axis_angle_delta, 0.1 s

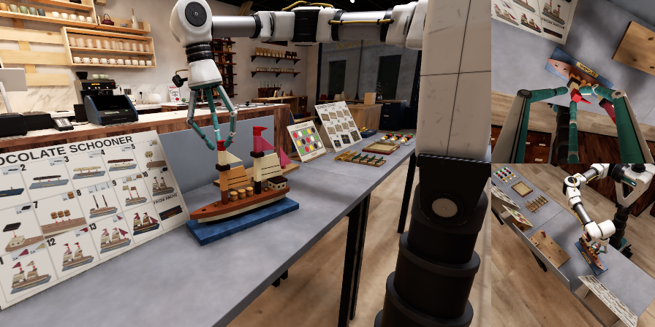R 472 127 245, -8 -12 -99, -19 -97 14, 27, tips 0 -19 199, 17 10 199, -17 10 199. Base. Camera -13 535 386, 66 -69 -30, -73 -68 -3

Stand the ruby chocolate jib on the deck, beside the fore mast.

position: 0.1 0.1 0.7; gripper: 2.8; thumb: 0.0 0.0 0.0; index: 0.0 0.0 0.0; middle: -0.1 0.0 0.0
base: 0.0 0.0 0.0
